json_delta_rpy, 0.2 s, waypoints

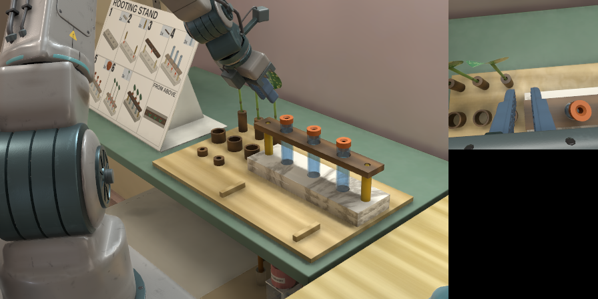R 638 287 162, 58 -1 -81, -2 -100 0, 18. Camera -136 -553 624, 55 70 -45, 77 -64 -7

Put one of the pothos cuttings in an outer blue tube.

{"arm": {"position": {"x": 9.0, "y": 18.6, "z": -5.0}, "rotation": {"roll": -0.1, "pitch": -9.6, "yaw": -0.5}}}
